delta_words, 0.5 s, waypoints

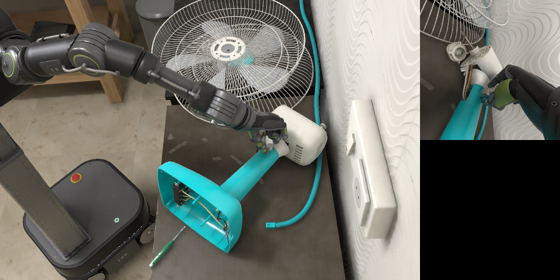R 26 994 732, 17 93 -32, 77 7 63, 15, tips 16 29 114, 18 70 113, 6 50 71, -12 46 64, -26 44 58. Camera 1102, -10 79 60, 99 13 0

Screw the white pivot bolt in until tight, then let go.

R left 2 down 2 near 1 tipnear 2 ccw 29 tipright 7t500500500i499500500m500500500r500500500l500500500
